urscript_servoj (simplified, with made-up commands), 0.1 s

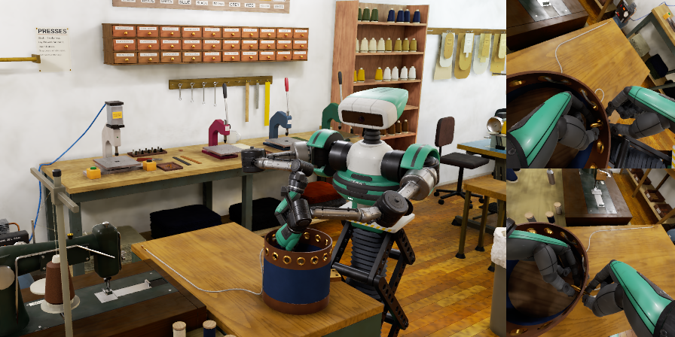R joints 88 39 -80 116 67 -94 131, 458 -48 1038, 0 47 -88, 62 -69 -37, 0, tips 16 36 124, 16 55 126, 7 45 63, -10 43 56, -22 42 51. L joints 77 5 -54 43 96 -103 17, 486 -24 1033, -87 -16 -46, -44 64 62, 3, tips 15 -34 124, 16 -60 125, 6 -44 71, -10 -40 63, -21 -39 57. Torso joints 297. Base. Camera 1875 933 1708, -75 -61 -25, -64 77 2
right: servoj([1.5441, 0.6890, -1.3904, 2.0261, 1.1692, -1.6489, 2.2856])
right: rq_move(255)
right: set_thumb([0.016, 0.036, 0.124])
right: set_index([0.016, 0.055, 0.126])
right: set_middle([0.007, 0.045, 0.063])
right: set_ring([-0.010, 0.043, 0.056])
right: set_little([-0.022, 0.042, 0.051])
left: servoj([1.3423, 0.0952, -0.9505, 0.7532, 1.6726, -1.8056, 0.2961])
left: rq_move(246)
left: set_thumb([0.015, -0.034, 0.124])
left: set_index([0.016, -0.060, 0.125])
left: set_middle([0.006, -0.044, 0.071])
left: set_ring([-0.010, -0.040, 0.063])
left: set_little([-0.021, -0.039, 0.057])
set_torso([0.297])
set_base([0.000, 0.000, 0.0000])

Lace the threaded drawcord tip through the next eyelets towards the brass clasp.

right: set_thumb([0.017, 0.046, 0.121])
right: set_index([0.018, 0.044, 0.123])
right: set_little([-0.021, 0.041, 0.051])
left: rq_move(249)
left: set_thumb([0.015, -0.035, 0.124])
left: set_index([0.016, -0.058, 0.125])
left: set_middle([0.006, -0.044, 0.074])
left: set_ring([-0.010, -0.040, 0.066])
left: set_little([-0.021, -0.039, 0.060])
set_base([0.000, 0.000, -0.0002])
